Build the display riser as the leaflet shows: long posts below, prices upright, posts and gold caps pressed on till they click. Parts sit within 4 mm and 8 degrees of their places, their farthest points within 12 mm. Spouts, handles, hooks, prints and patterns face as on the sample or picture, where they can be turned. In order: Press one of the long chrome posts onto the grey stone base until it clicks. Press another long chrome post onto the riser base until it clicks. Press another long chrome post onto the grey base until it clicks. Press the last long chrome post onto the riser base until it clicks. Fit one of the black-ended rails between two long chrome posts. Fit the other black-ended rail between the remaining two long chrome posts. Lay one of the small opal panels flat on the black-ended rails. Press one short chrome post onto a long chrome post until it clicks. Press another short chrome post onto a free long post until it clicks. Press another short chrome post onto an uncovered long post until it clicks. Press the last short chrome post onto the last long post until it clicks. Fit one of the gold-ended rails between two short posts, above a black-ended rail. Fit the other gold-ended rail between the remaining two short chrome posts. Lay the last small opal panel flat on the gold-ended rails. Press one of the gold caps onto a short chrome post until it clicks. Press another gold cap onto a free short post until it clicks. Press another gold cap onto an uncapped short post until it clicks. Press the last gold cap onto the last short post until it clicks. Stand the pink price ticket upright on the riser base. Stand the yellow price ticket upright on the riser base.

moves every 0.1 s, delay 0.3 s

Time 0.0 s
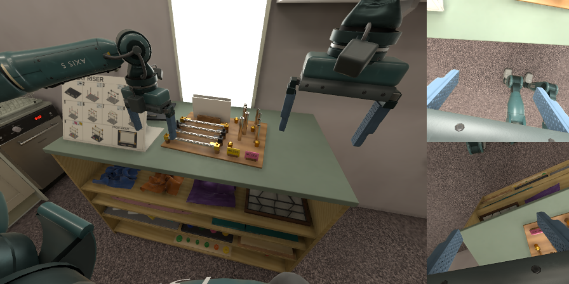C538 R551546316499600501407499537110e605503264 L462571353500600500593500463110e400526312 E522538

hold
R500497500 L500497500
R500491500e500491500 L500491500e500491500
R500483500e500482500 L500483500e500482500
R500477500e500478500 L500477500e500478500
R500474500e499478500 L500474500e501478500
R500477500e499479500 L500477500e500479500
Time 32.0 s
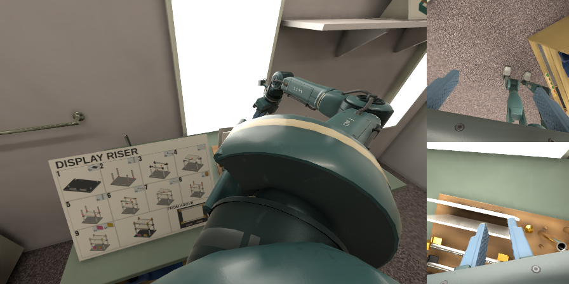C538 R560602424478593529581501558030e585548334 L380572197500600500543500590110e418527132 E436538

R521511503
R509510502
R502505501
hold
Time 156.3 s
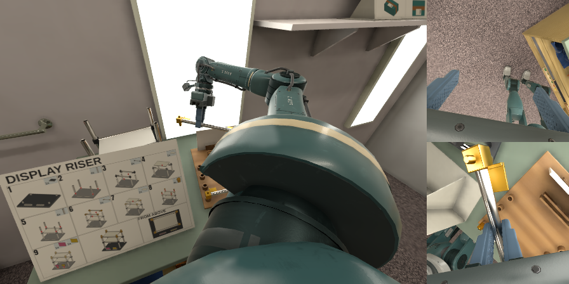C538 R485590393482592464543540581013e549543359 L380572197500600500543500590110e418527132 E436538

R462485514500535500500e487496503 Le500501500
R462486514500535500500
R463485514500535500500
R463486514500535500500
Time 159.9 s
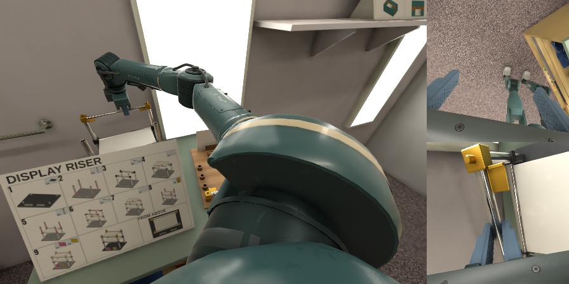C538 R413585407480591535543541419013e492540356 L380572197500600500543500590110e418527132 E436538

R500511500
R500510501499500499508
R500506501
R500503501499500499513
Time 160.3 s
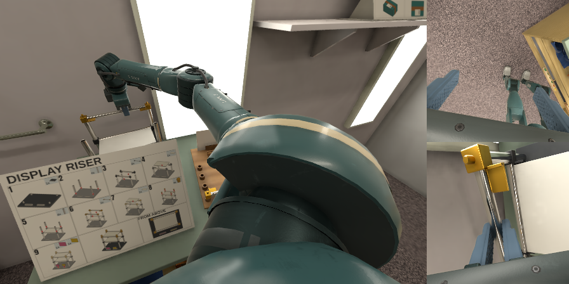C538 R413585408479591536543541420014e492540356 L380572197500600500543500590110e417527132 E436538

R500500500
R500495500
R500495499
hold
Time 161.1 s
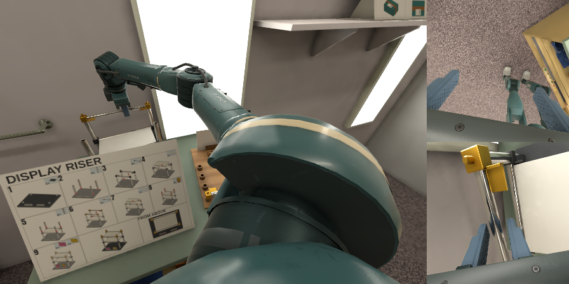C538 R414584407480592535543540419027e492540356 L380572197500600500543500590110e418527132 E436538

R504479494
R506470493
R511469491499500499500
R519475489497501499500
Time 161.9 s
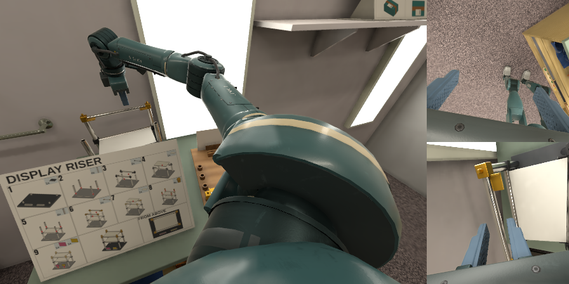C538 R423569401482593532542537417027e503534359 L380572197500600500543500590110e418527132 E436538

R554522478492503497500
R555522477492503497500
R555523477492502497500
R555523478492502496500
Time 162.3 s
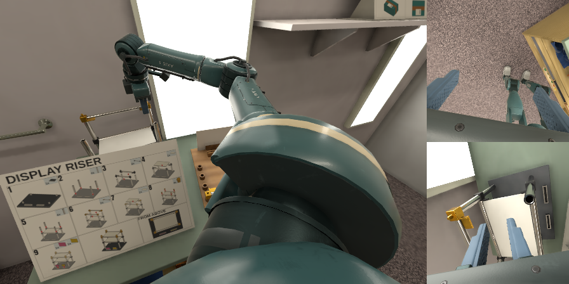C538 R446577392487596523540527412027e525539363 L380572197500600500543500590110e418527132 E436538

R555522478491503496500
R554522477491503497500
R555522477492503497500
R555522478492503497500e546502479
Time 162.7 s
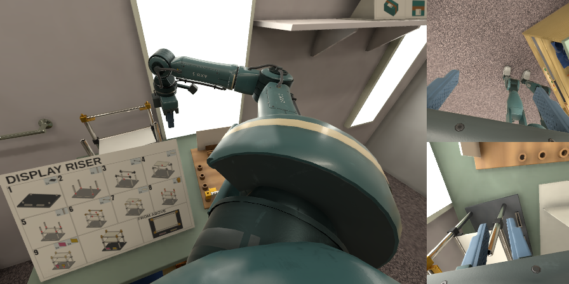C538 R470586383492599513538515409027e547541359 L380572197500600500543500590110e418527132 E436538

R554521478492503497500e543503476
R553521478492502497500e541502473
R554520478492502497500e538499471
R554521478492503496500e536498468
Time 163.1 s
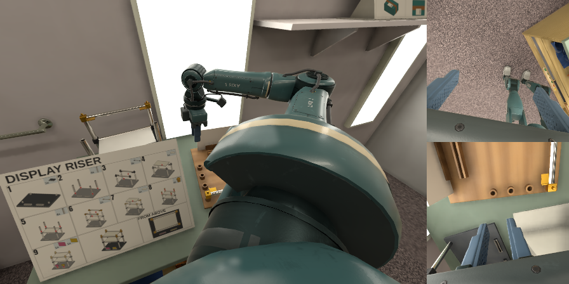C538 R494595373497600502534503406027e568541350 L380571197500600500543500590110e418527132 E436538

R554521478492503497500e534499465
R553521478493503497500e531498463
R550522480493502497500e524497467
R545524482494502497500
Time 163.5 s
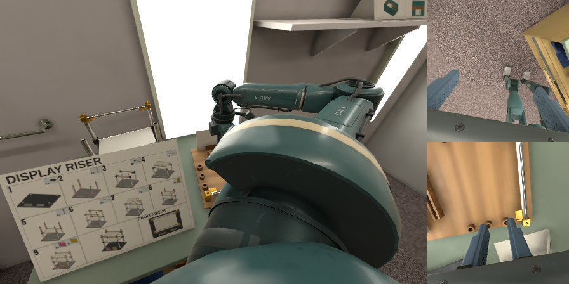C538 R521606362501599489530489405027e584542335 L380572197500600500543500590110e418527132 E436538

R533527486495502498500
R521528490497501498500
R510522494
R503514497e501504500
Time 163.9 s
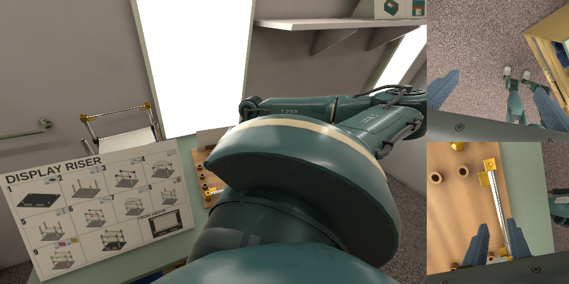C538 R537615356504598481526480406027e592540323 L380572197500600500543500590110e418527132 E436538

R500507499
hold
hold
hold
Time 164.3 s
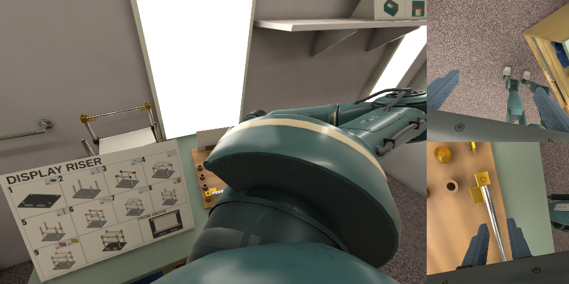C538 R539624354505598480526479406027e593542323 L380573197500600500543500590110e418527132 E436538

R495507500
R490515499
R487523498
R488527496
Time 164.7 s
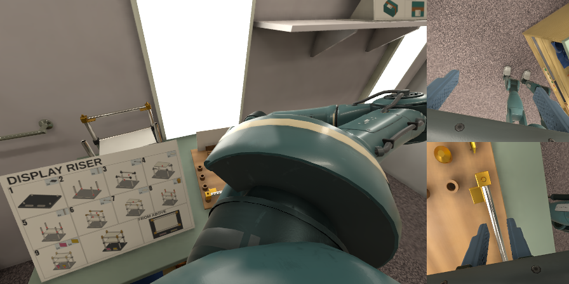C538 R539625354505598480526479406027e592542324 L380573197500600500543500590110e418527132 E436538

R493524496
R499518497e496504506
R501510498e499504501
hold
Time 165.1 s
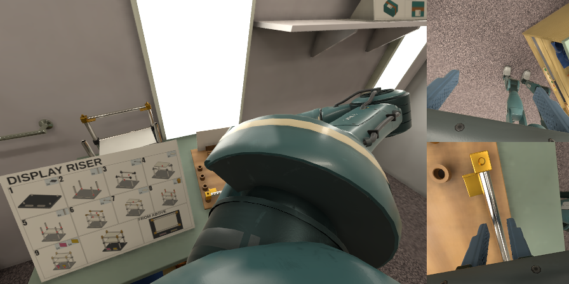C538 R534636352505598480526479406027e587543331 L380573197500600500543500590110e418527132 E436538

hold
R500500500500500500473
hold
hold
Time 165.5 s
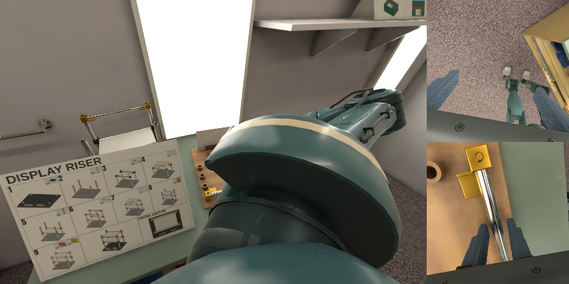C538 R534637352505598480526479406027e587543331 L380572197500600500543500590110e418527132 E436538

hold
hold
hold
R500495500
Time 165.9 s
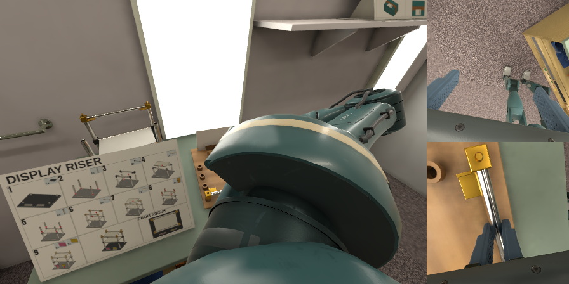C538 R534637352505598480526479406013e587543331 L380572197500600500543500590110e418527132 E436538

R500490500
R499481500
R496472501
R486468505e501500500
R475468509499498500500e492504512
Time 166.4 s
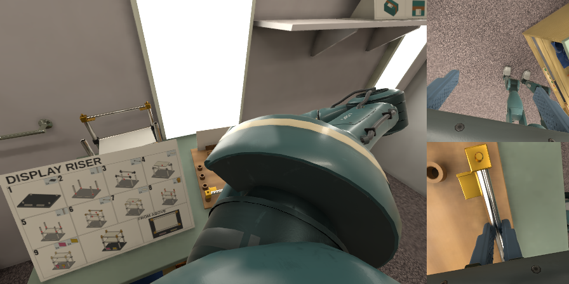C538 R534634352505598480526479406013e588542330 L380572197500600500543500590110e418527132 E436538

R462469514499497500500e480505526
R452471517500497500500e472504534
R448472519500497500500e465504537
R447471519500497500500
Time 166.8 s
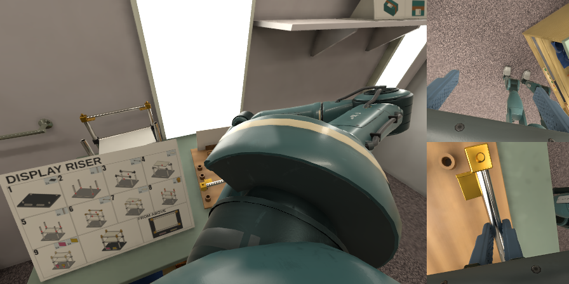C538 R526620355506598480528479406015e585543334 L380572197500600500543500590110e418527132 E436538

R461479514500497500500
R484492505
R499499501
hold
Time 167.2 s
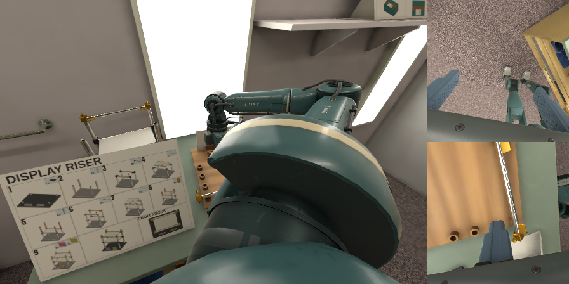C538 R504607363507598480532479408000e569543349 L380572197500600500543500590110e418527132 E436538

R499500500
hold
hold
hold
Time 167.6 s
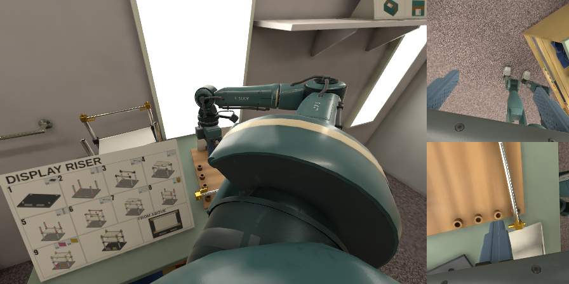C538 R502606363507598480533479408000e569543349 L380572197500600500543500590110e418527132 E436538

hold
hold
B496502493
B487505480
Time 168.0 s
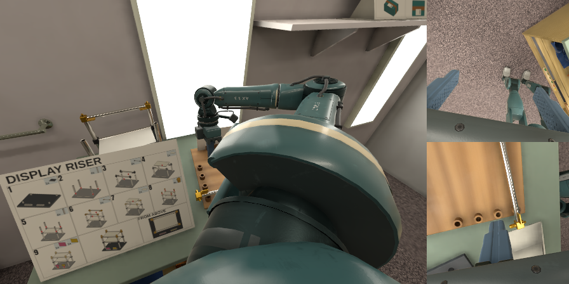C538 R502606363507598480533479408000e569543349 L380572197500600500543500590110e418527132 E436538

B477510464
B468514451
B462518440
B458520434
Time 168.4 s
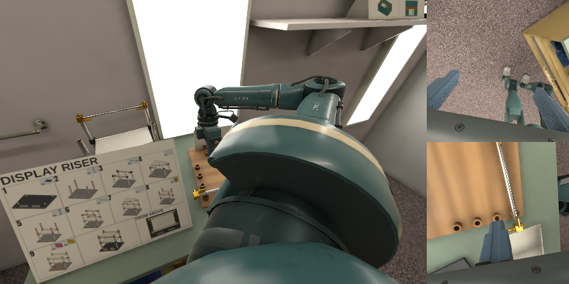C538 R502607363507598480533479408000e573543346 L380572196500600500543500590110e418527132 E436538

B457521432
B458520434
B463517440
B469514451
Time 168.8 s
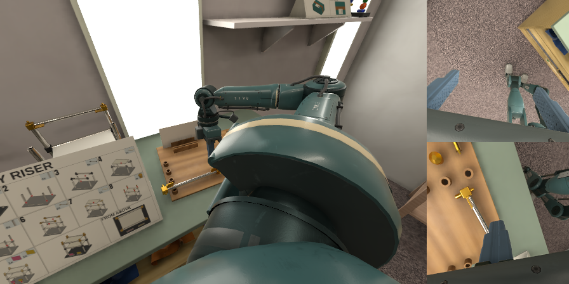C538 R502607363507598480533479408000e574543345 L380572197500600500543500590110e417527132 E436538

B478510465
B488505480
hold
hold
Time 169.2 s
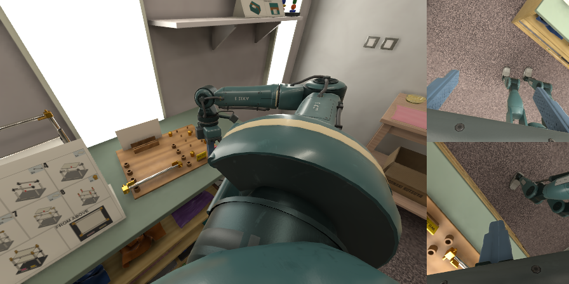C538 R502606363506598480533479408000e570543348 L380572197500600500543500590110e417527132 E436538

hold
hold
hold
hold
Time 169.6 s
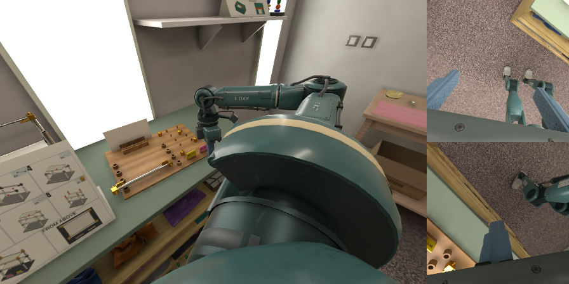C538 R502607363507598480533479408000e569543349 L380572197500600500543500590110e418527132 E436538

hold
R492501498500498503520
R483502496499495508500
R467503493498492515500
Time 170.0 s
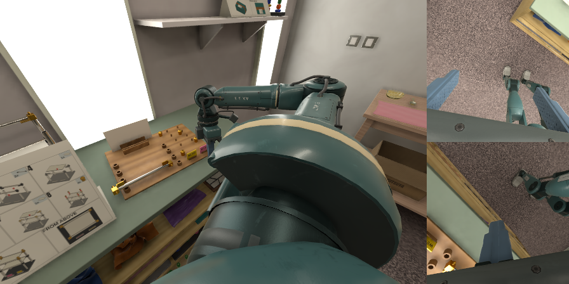C538 R502606363507598480533479408000e569543349 L380572197500600500543500590110e418527132 E436538

R453504491498488522500
R443502488499486527500
R437499487500487530500
R435495486502488532500
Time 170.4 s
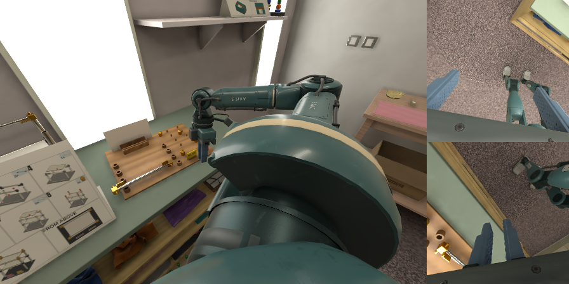C538 R488608360488597477548485413020e566543351 L380572197500600500543500590110e418527132 E436538

R435492488503490533500
R435489490505492533500
R437487493508496533500
R440486497511500533500
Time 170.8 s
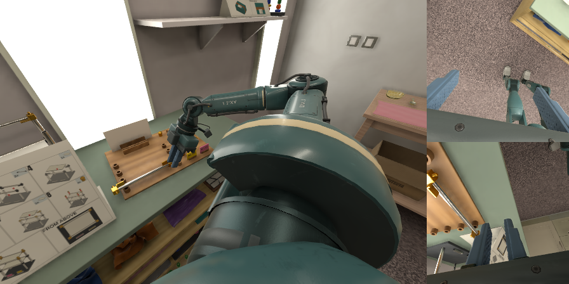C538 R460606354451583473564513424020e560543355 L380572197500600500543500590110e418527132 E436538

R445487500512503530500
R461493503510505521500
R477498504507506513500e483497505 Le500500501
R484499503506506510500e482490505 Le500501500
